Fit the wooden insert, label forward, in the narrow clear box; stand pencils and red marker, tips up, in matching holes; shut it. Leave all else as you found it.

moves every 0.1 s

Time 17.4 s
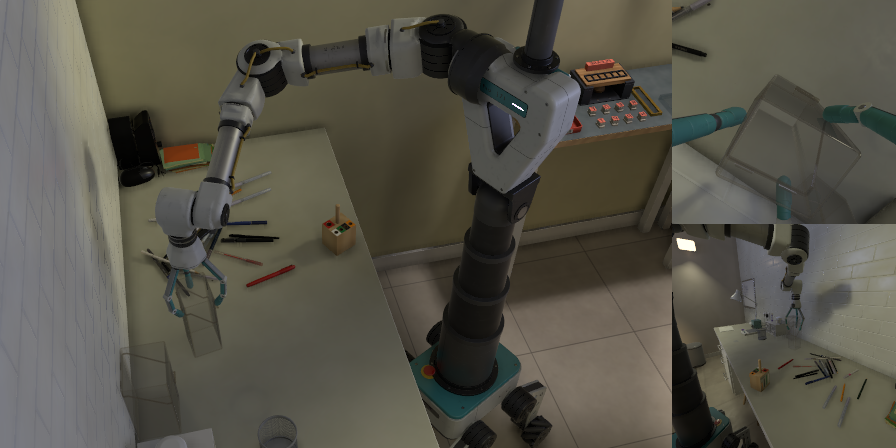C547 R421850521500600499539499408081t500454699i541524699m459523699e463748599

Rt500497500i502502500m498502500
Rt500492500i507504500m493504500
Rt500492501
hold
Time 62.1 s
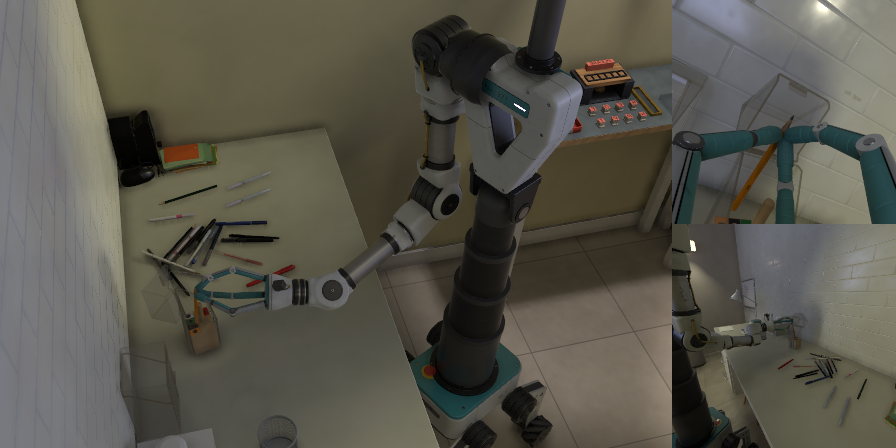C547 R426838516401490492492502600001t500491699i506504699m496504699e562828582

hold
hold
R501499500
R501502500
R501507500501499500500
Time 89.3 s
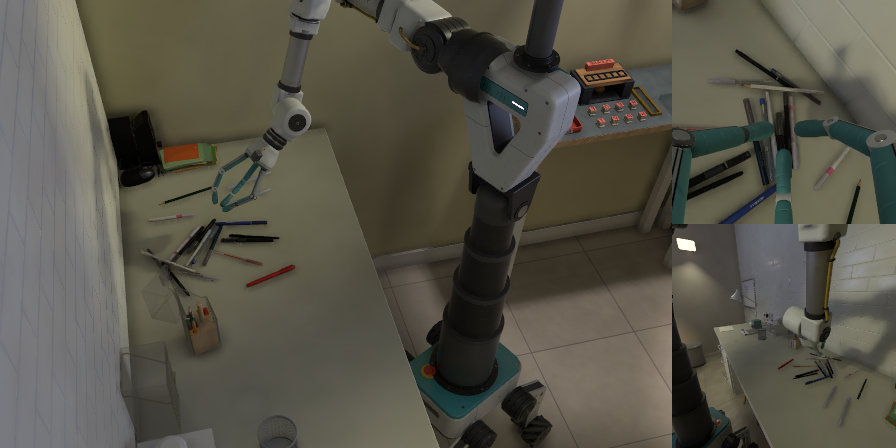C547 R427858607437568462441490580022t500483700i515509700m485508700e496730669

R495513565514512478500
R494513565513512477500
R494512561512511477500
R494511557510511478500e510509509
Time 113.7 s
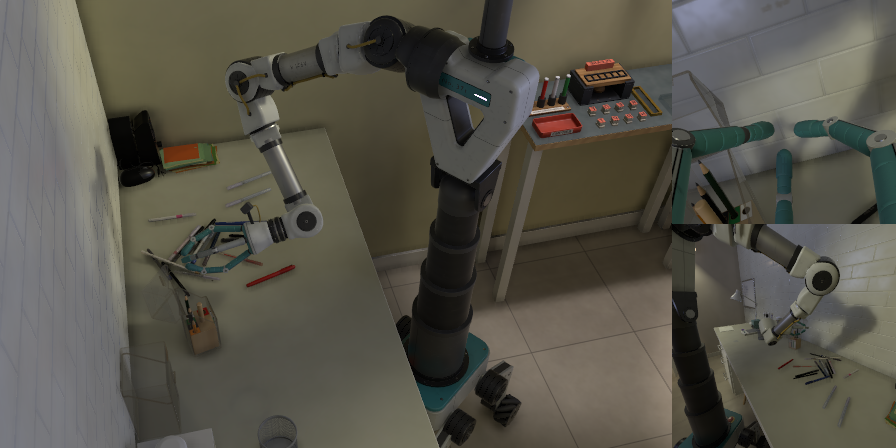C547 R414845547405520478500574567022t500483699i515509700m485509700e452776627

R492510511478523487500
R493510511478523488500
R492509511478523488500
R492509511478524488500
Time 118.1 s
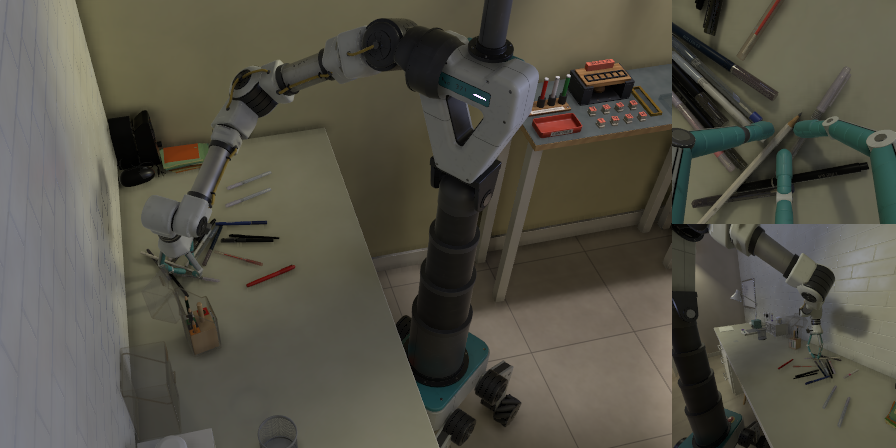C547 R406886574505596527481528406022t500483699i515509700m485509700e455782623

R500494496498502501500
R501492500494504502500
R503490506487509504500e500480534
R504491511482512505500
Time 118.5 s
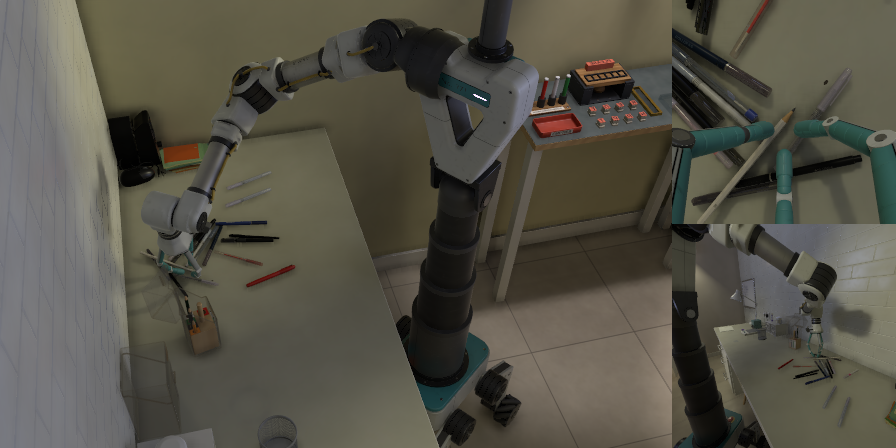C547 R406884573504598521476521405022t500483699i515509700m485509700e455779627

R504491511481513506500
R504493509484510505500
R503495504490506503500
R502497501495503501500
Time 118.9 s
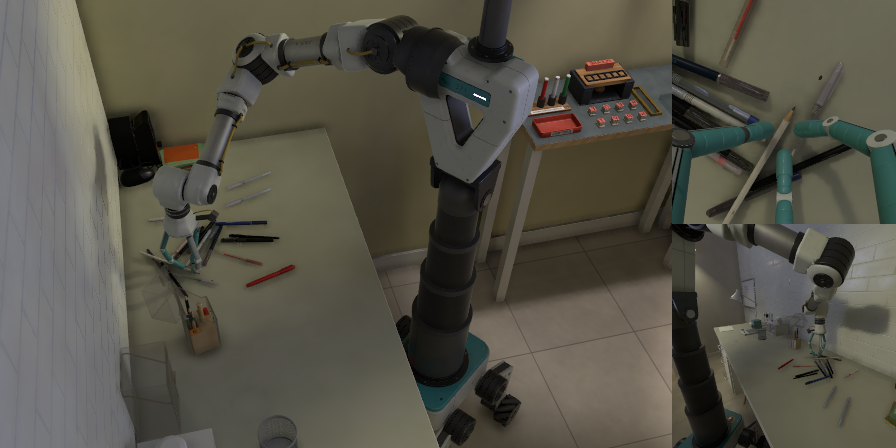C547 R407882575499600502463502407022t500483699i515509700m485509700e456770641

hold
hold
hold
R502501501
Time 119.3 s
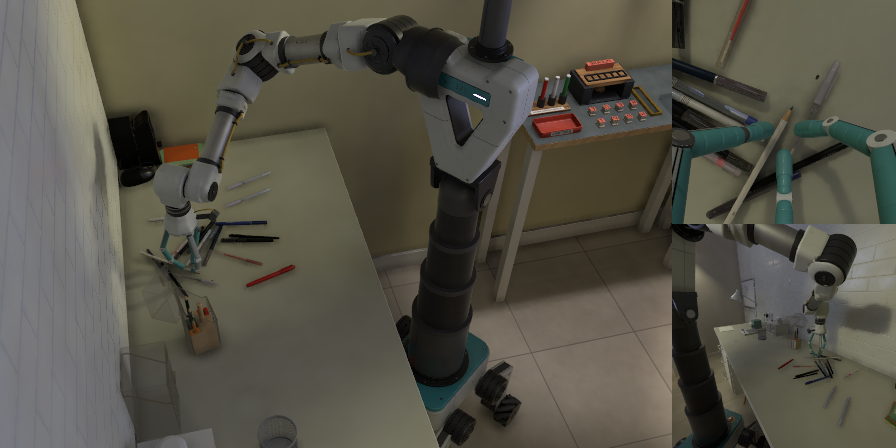C547 R407882574500600500462500407022t500483699i515509700m485509700e456769642

R502504501500499500500
R502509501
R501512500500499499500
R501512500500499499500
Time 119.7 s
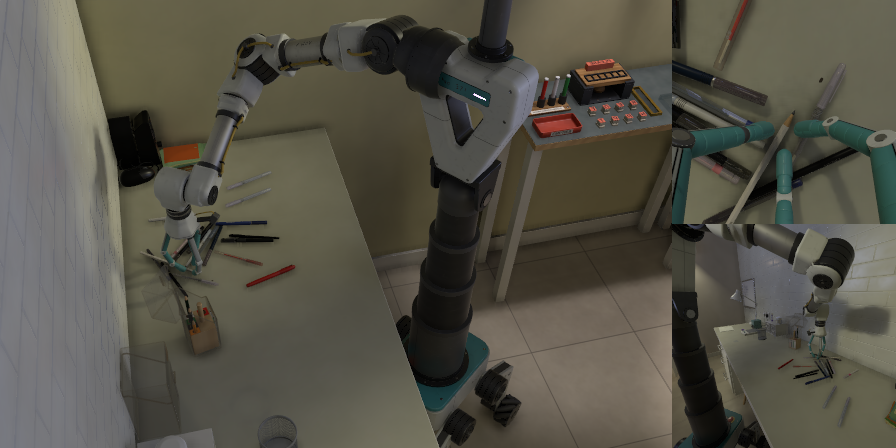C547 R407886575500600500463500407022t500483699i515509700m485509700e457771641

R501510500
R501507500
R502504500
R502502500
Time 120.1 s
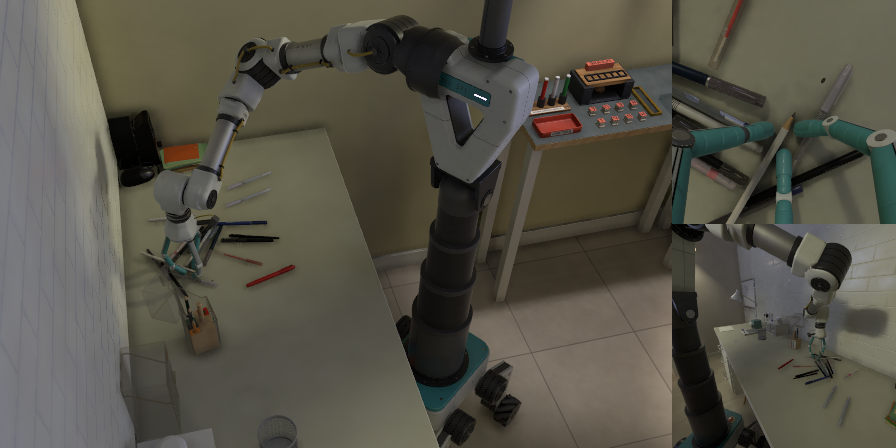C547 R407888575501600500464500407021t500483699i515508699m485508699e457773640

hold
hold
Rt500505500i496498500m504498500
hold
Rt500505500i496498500
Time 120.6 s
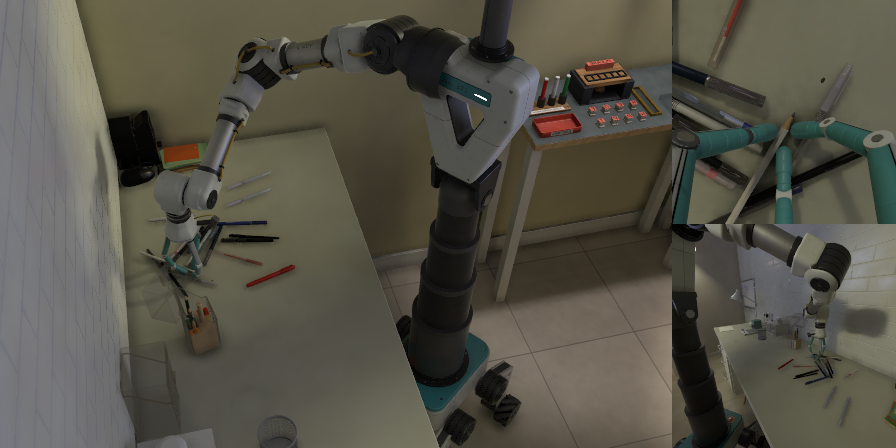C547 R407888575500600500464500407014t500487699i512506699m488507699e457773639

Rt500504500i496498500m503498500
Rt500504500i496498500m503498500
Rt500499500m503498500
Rt500499500i501500500m504498500
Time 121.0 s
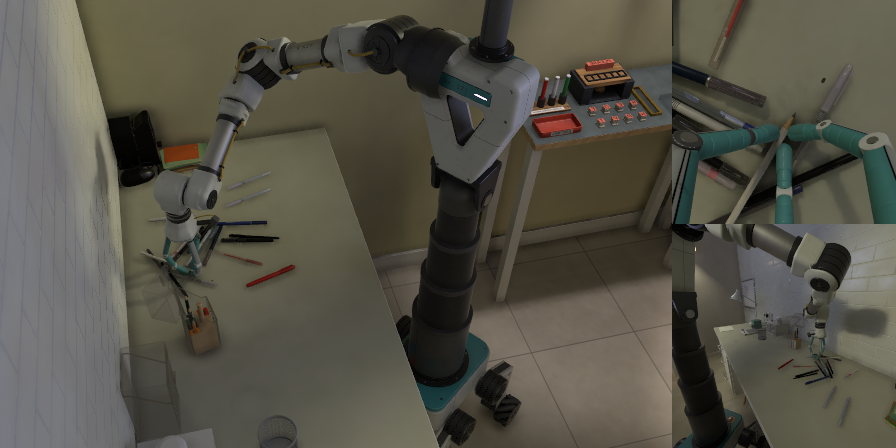C547 R407888575500600500464500407009t500488699i509505699m491506699e457773639

Rm504498500
Rm503498500
Rm503497500
Rm503497500
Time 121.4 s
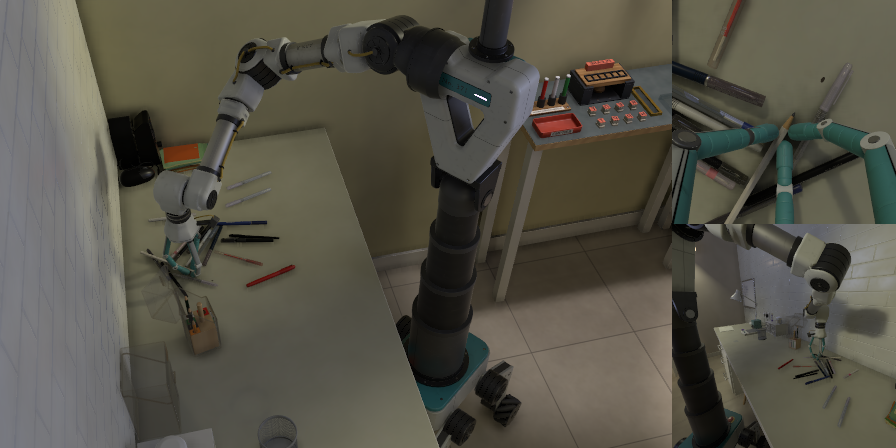C547 R407888574500600500464500407009t500487699i510506699m493505699e457773639

Rm503497500
Rm504497500
hold
Rt500503499i497499499m503498499
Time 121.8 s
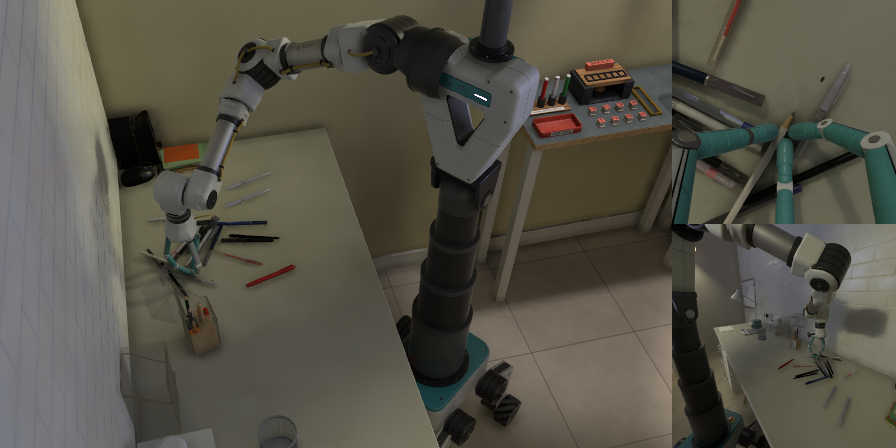C547 R407888574500600500464500407008t500487700i511506699m496504699e457773639

Rt500507498i492496497m507495497
Ri492496497
Rt500507498m506494497
Ri495497498
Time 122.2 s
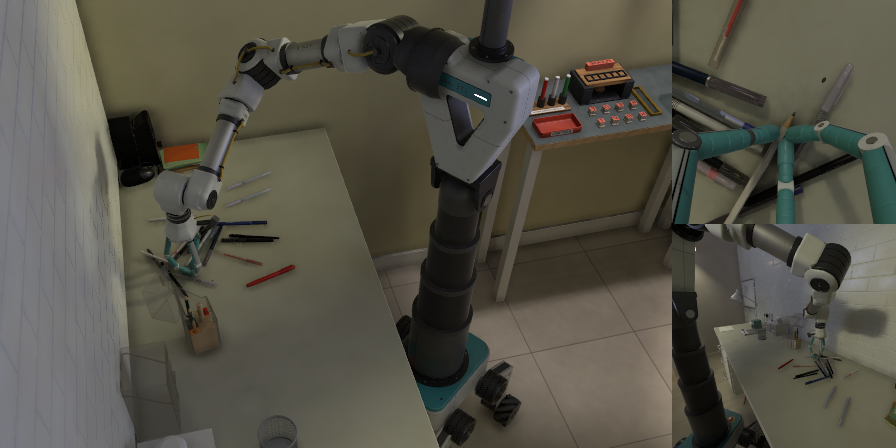C547 R407888575500600500464500407003t500489699i507504698m497504699e457773639

R502499500
R502496500
R502491500
R502483501
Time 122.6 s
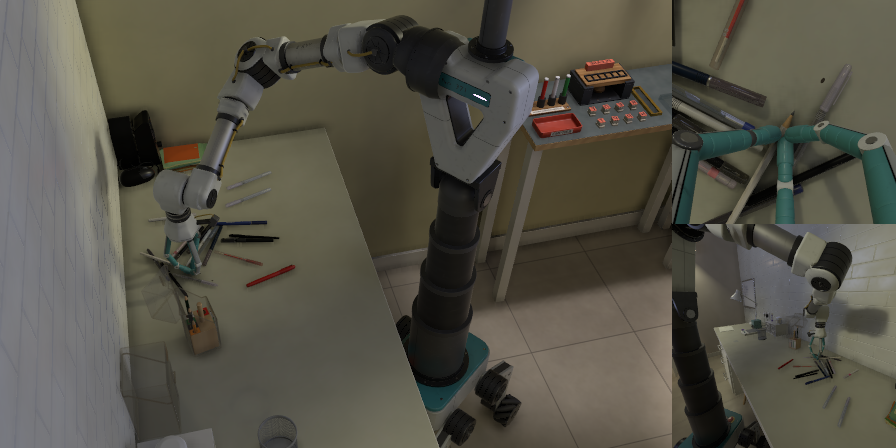C547 R407887575501600500464500407002t500490699i507504698m497503698e457773640

R501475501m506495497
R501468500
R501464500
R502467500
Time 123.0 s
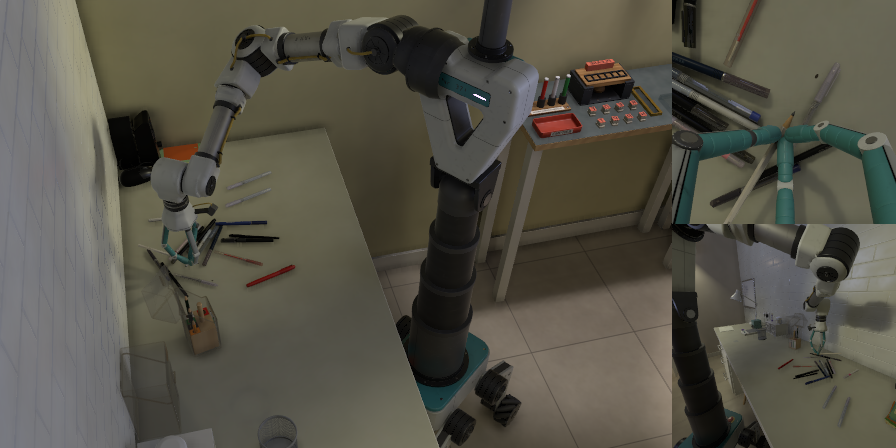C547 R407876575500600500464500407002t500490699i507504698m497503698e456767643

R502474500
R501483500
hold
hold
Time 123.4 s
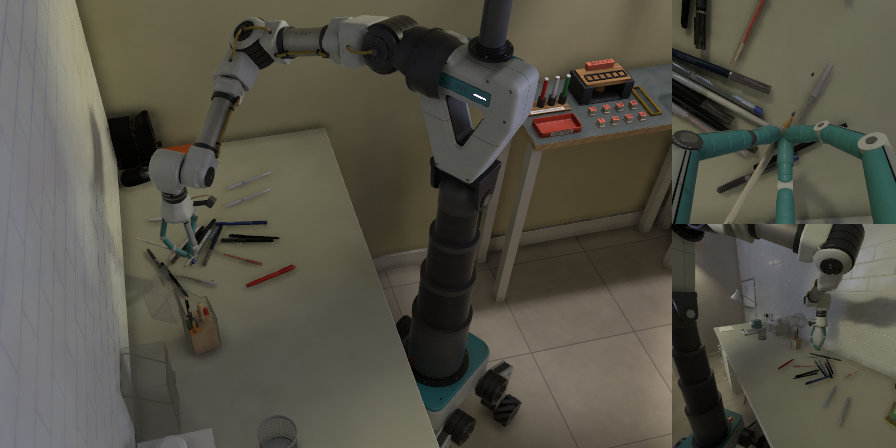C547 R407871575501600500464500407002t500490699i507504698m497503698e455762644

hold
hold
R501491498497502500500
R501481494494505499500
R499464489488511499500
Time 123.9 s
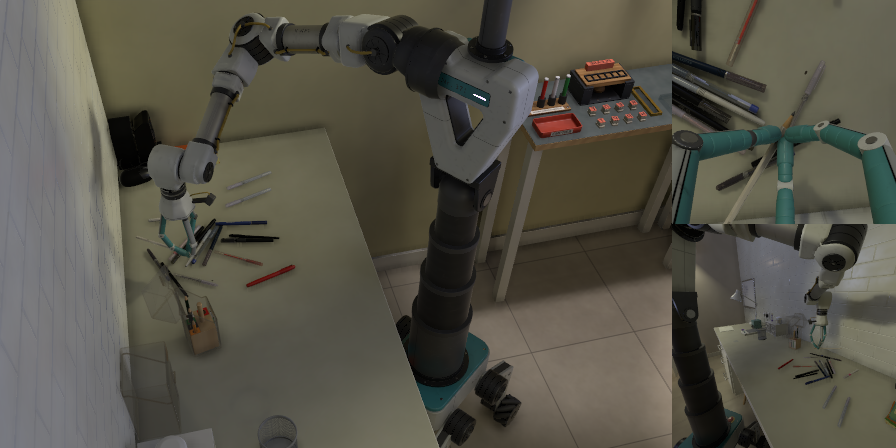C547 R407868573501600496460497408002t500490699i507504698m497503698e455760646

R498450483482516498500
R498439479478519497500
R499435477476521496500
R501436476475521496500
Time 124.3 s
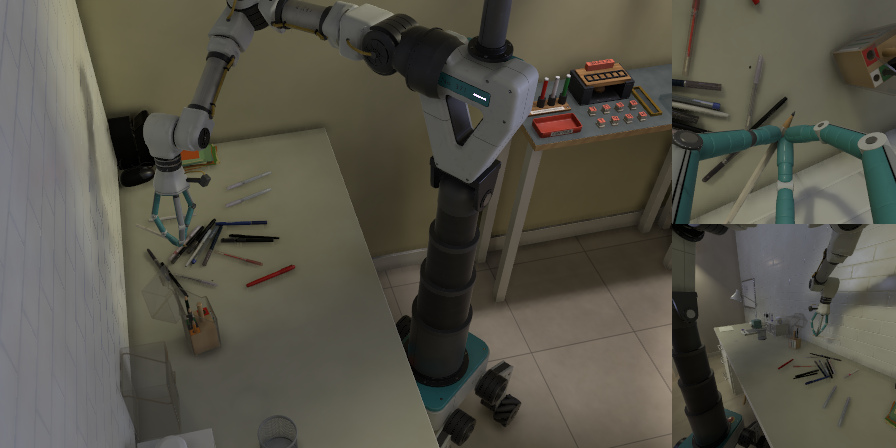C547 R405848564500596471440476423002t500490699i507504698m497503698e454740652

R502438476474522496500
R504441477473523496500
R505444478473523496500
R508449480474523496500
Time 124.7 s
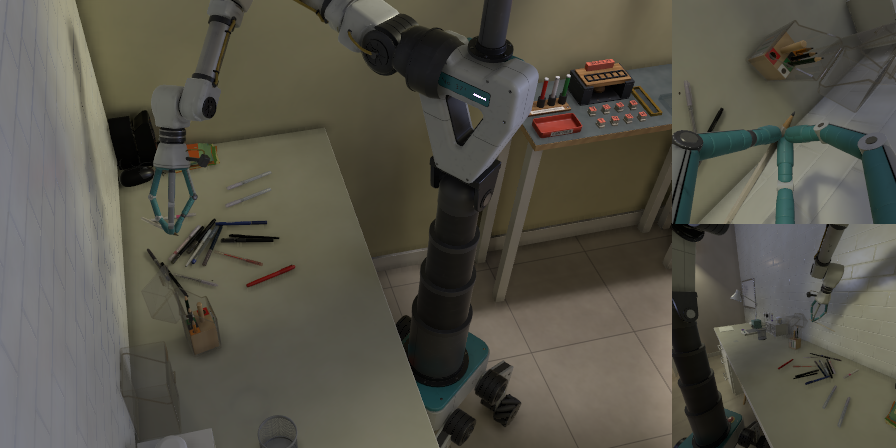C547 R406827555492582443422460452002t500490699i507504698m497503698e457714654

R510456481474523497500
R512462482474523497500
R515468482474522497500
R519473481474522497500
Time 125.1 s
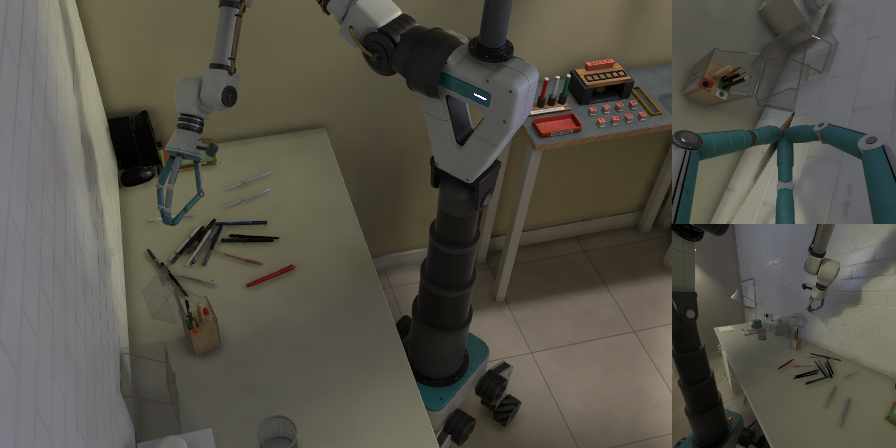C547 R408813548477563425412453488002t500490699i507504698m497503698e460698651

R522478481473523496500
R524484484474523496500
R525490487474522496500
R527496489475522497500
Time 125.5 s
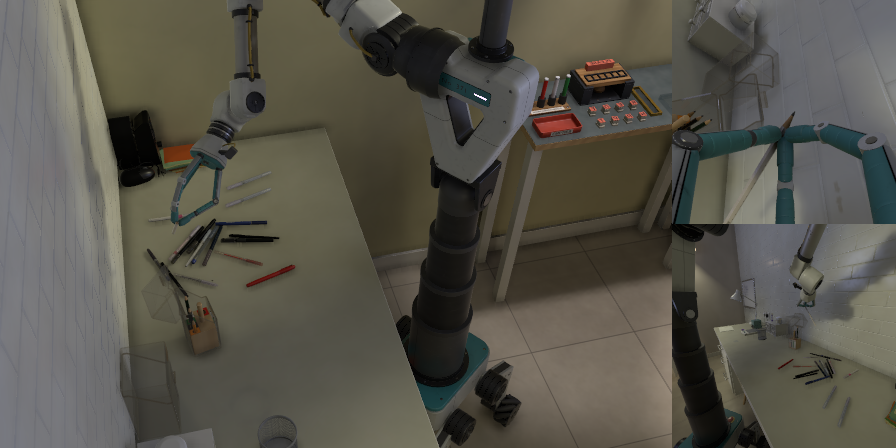C547 R415807542458539418412460526002t500490699i507504698m497503698e460700651

R529501489475522497500
R531505490476522497500
R532509491476522497500
R534513491475522497500
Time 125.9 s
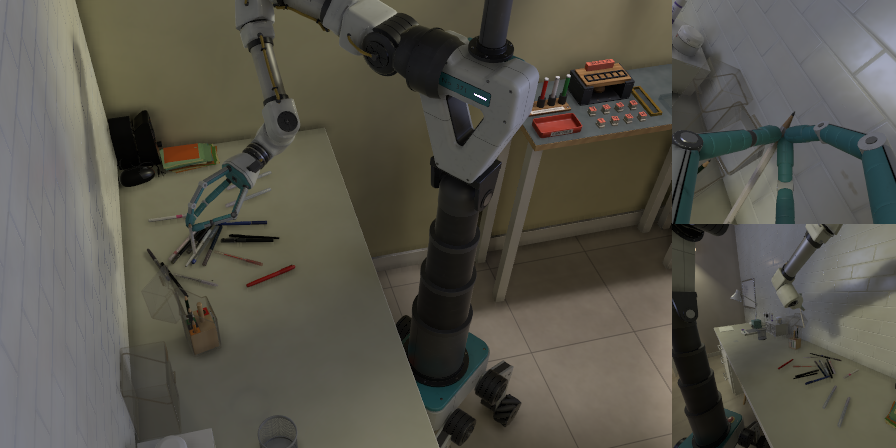C547 R424808538438518424422475557002t500490699i507504698m497503698e456723654

R535516492475522497500
R533517492476521497500
R526517491479518497500
R509516488485513498500
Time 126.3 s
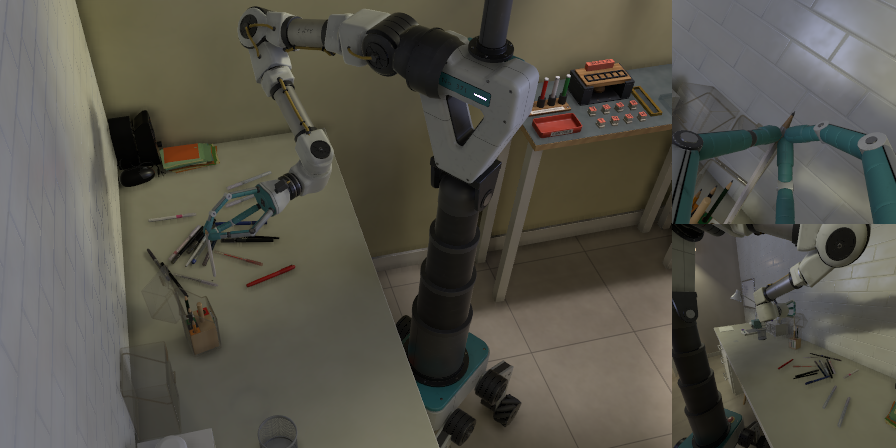C547 R432813536422502438438496578002t500490699i507504698m497503698e459758652

R493516486491509499500
R480516485
R474518485498502500500
R473520487
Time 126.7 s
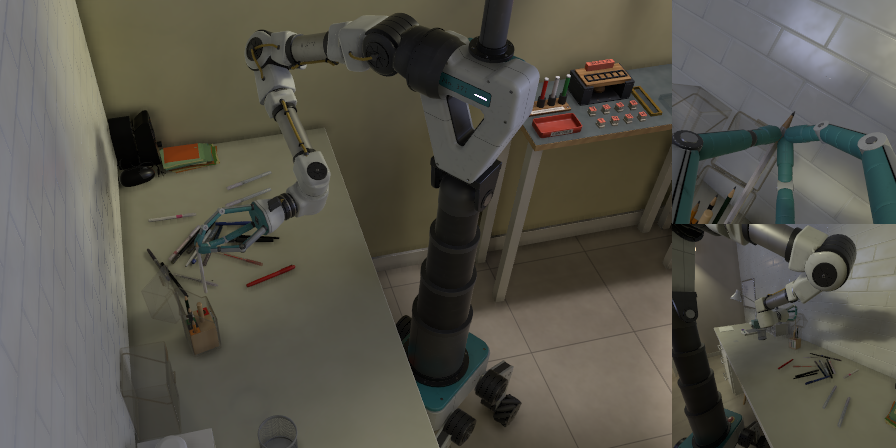C547 R425819532418498443443501582002t500490699i507504698m497503698e462772648

R475521488
R479522489
R482522491
R488521493
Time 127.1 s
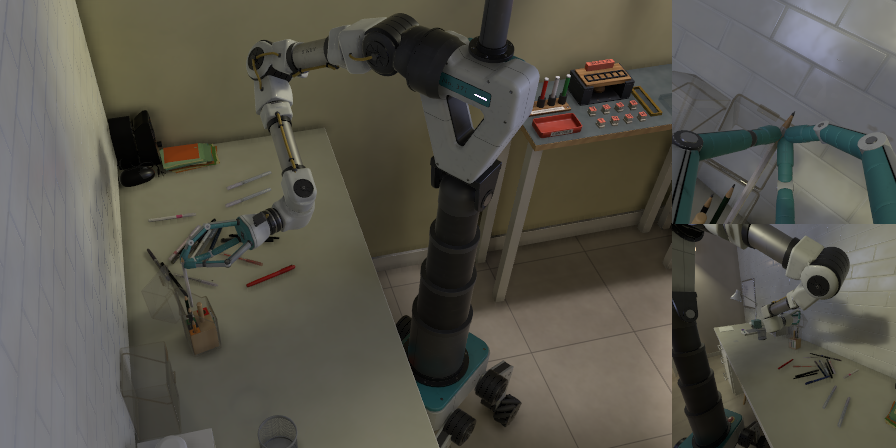C547 R417827528418498443443501582002t500490699i507504698m497503698e463777645

R493518496
R498514498
R500509500
hold
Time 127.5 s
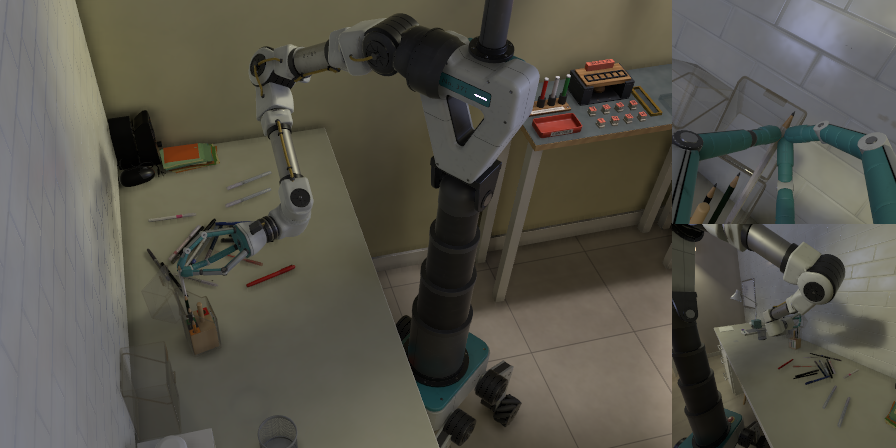C547 R416832527418498442442501582002t500490699i507504698m497503698e464781643

hold
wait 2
R501499499
R501500499
R501501498500500501500
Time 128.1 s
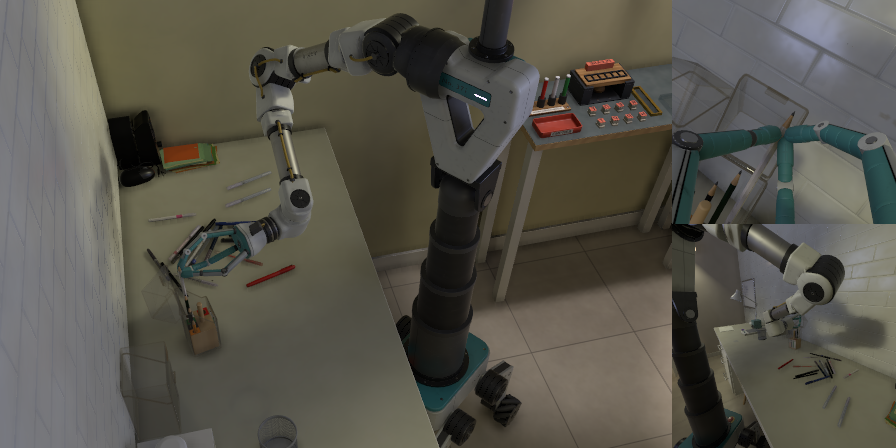C547 R416832527418498442442501582002t500490699i507504698m497503698e464781643

R501501498
R501501499
R500501499
R500502500
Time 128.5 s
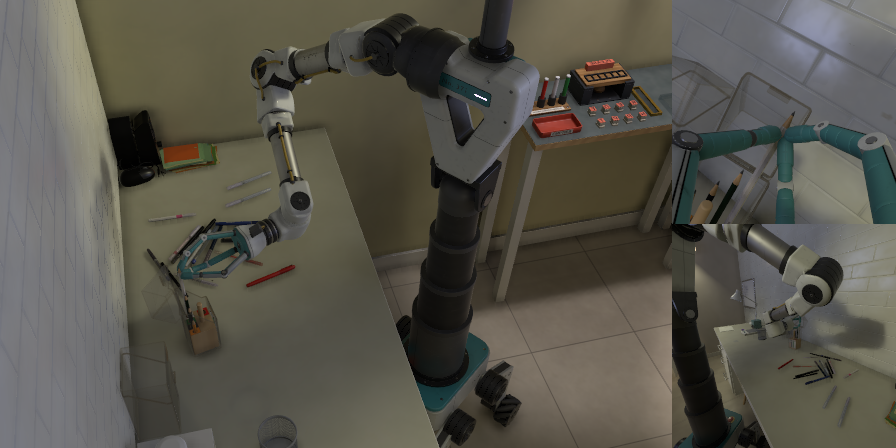C547 R415833527418498442442501582002t500490699i507504698m497503698e465782643

R500502500
R501502500
R502503500
R502503500
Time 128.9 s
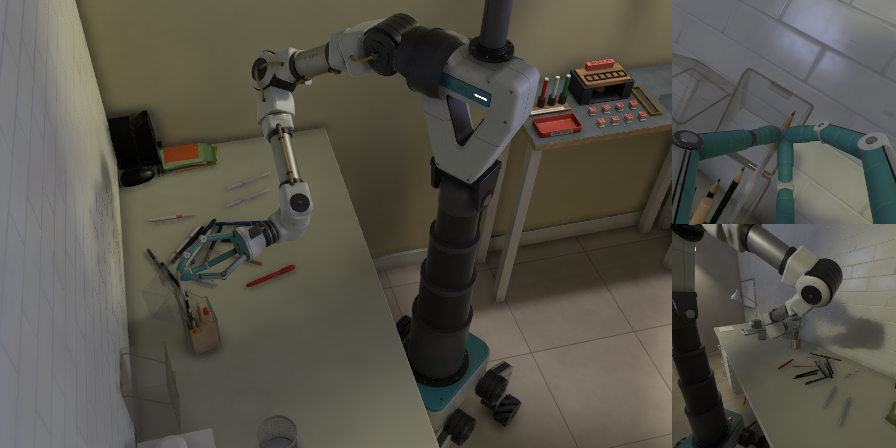C547 R415834526418498442442501582002t500490699i507504698m497503698e465783642

R502504500
R502505500
R502506500
R501506500
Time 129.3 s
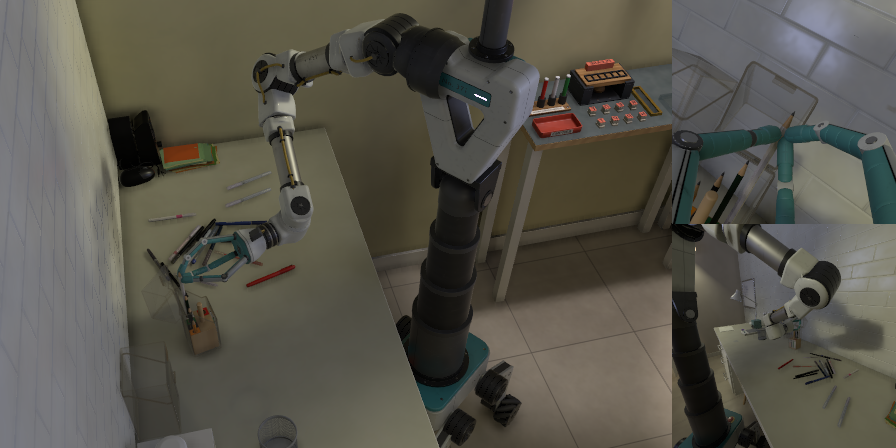C547 R415837526418498442442501582002t500490699i507504698m497503698e466784642

R501505500
R501505500
R501506501
R502506501
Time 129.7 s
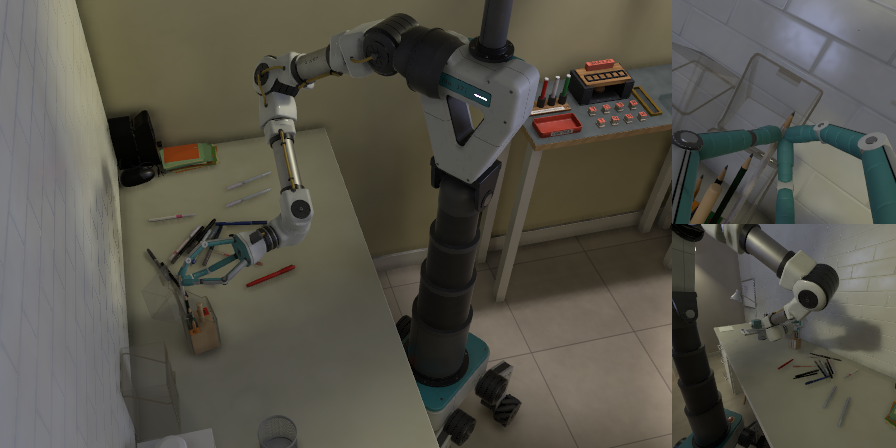C547 R415839526418498442442501582002t500490699i507504698m497503698e467786641

R502506500
R502505500
R501505500
R501505500
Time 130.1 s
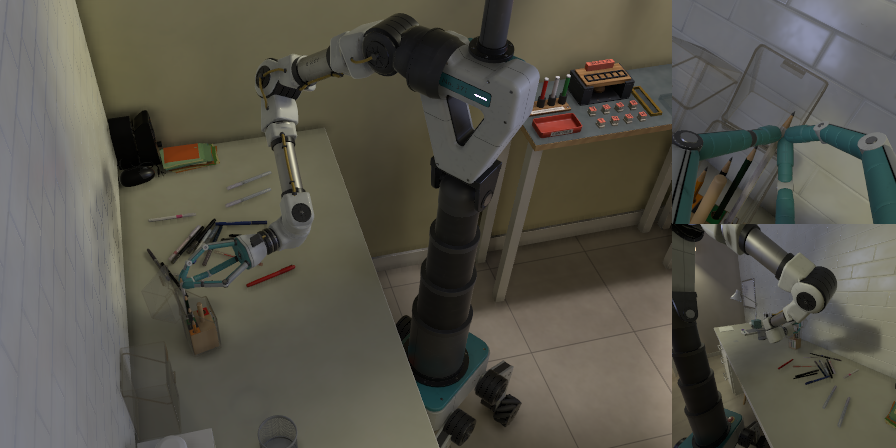C547 R415841527418498442442501582002t500490699i507504698m497503698e468787641

R501504500
hold
R502501500
hold
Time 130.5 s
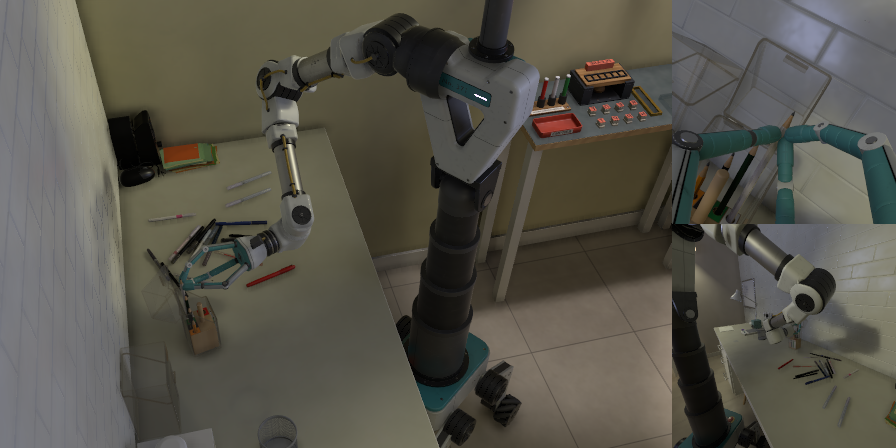C547 R415843527418498442442501582002t500490699i507504698m497503698e468788640

hold
hold
R501498500
Rt500503499i497499499m502497498
Rt500499500i502501501m496501500
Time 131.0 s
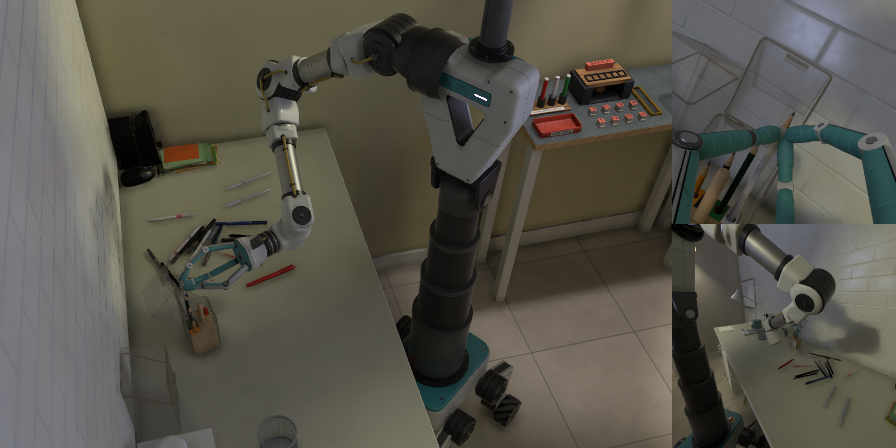C547 R415843527418498442442501582002t500490699i507504698m497503698e468788640

Rt500496501i505503502m491504501
Rt500496501
Ri504502501m494503501
hold
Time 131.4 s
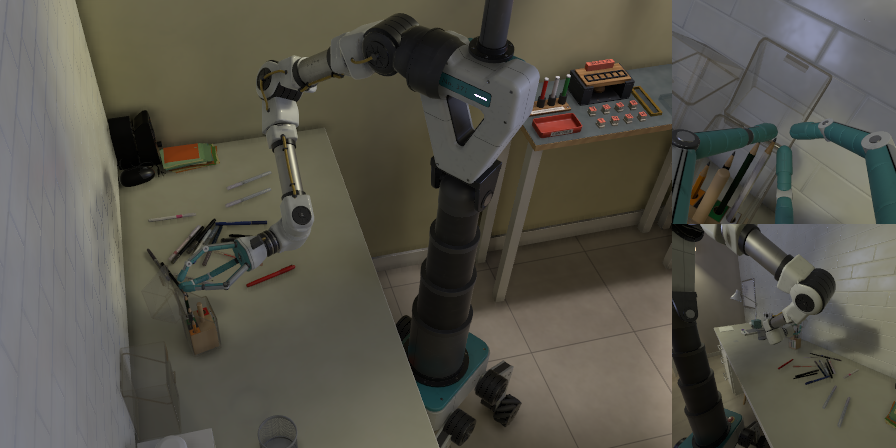C547 R415843527418498442442501582015t500486699i512507700m488507699e468788640

R504498502m499500500
R507496504
R513490509
R518484512
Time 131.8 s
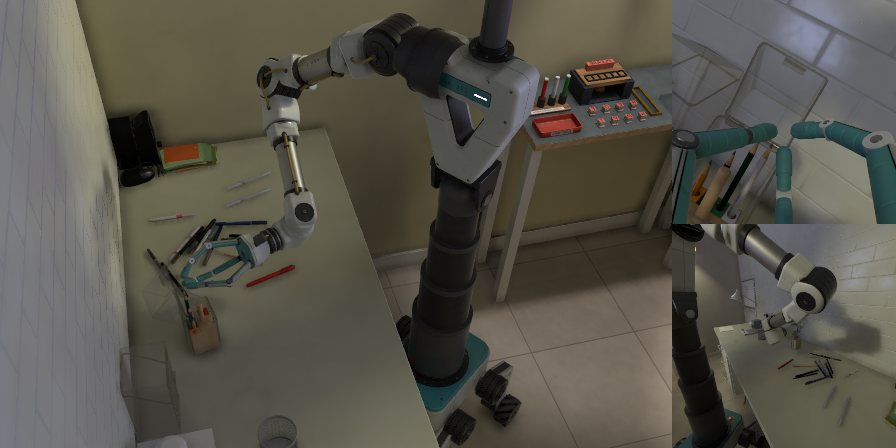C547 R418841528418498442442501582015t500486699i512507700m488507699e468787642

R521476515
R522472515
R518473512
R514480509
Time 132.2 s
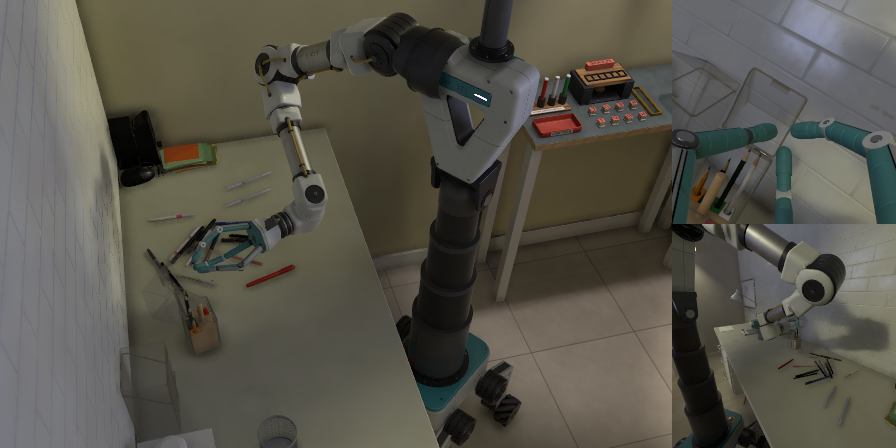C547 R424833533418498442442501582015t500486699i512507700m488507699e467781647

R508487504
Re496493501
hold
hold
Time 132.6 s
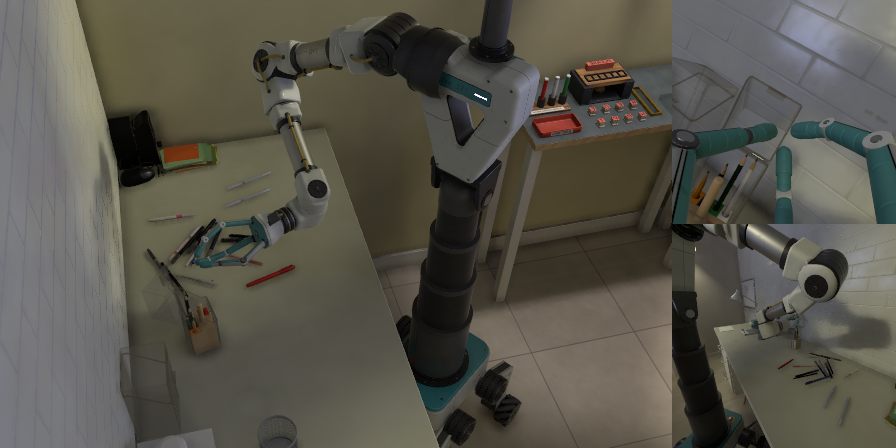C547 R425831534418498442442501582015t500486699i512507700m488507699e466779647

hold
hold
R505495496501496502500t500494500i505503500m495503500
R509491490502492504500t500492500i506504500m494504500
R517484482503486509500t500494500m495503500
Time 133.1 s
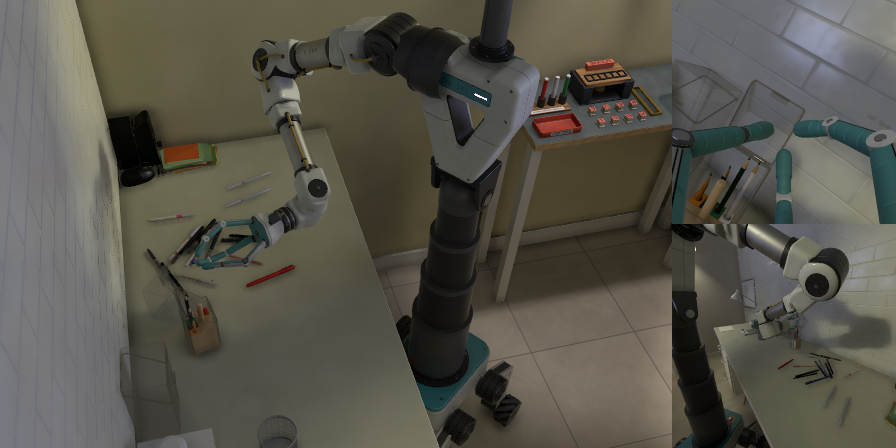C547 R427830532421497439439499579025t500481700i516509700m484509699e465778648

R524478475505480513500
R532474471506476516500
R538474470508473518500
R542478473509472519500
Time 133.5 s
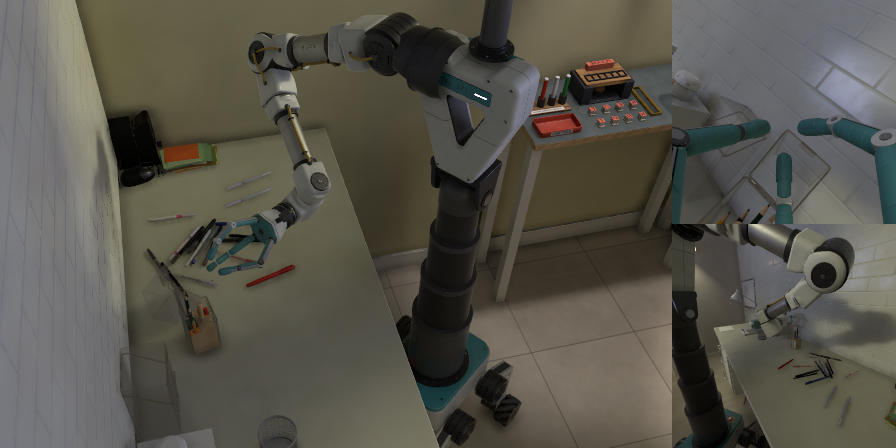C547 R437822521440490421423482561030t500479700i518511700m482511699e463772649

R544482476510473520500
R544487481510474520500
R544492485511475520500
R544497489512475520500
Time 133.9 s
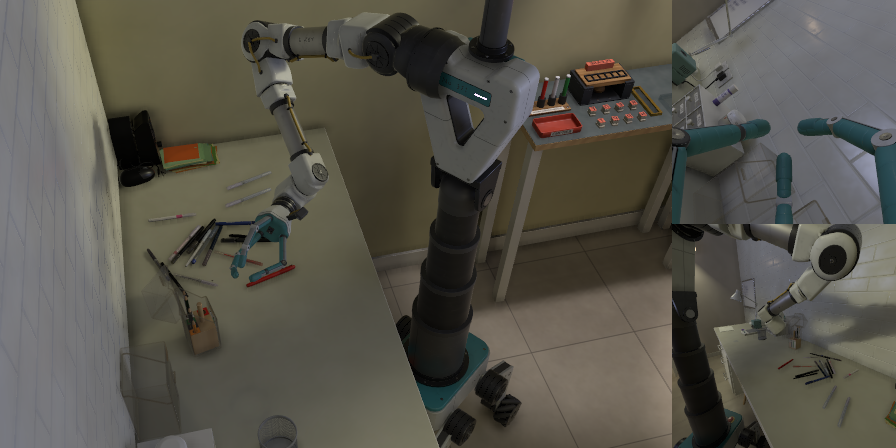C547 R454817513470491405415457531030t500479700i518511700m482511699e460765650

R544502492512475520500
R543508496513476520500
R541513499514477521500
R538518504515477521500
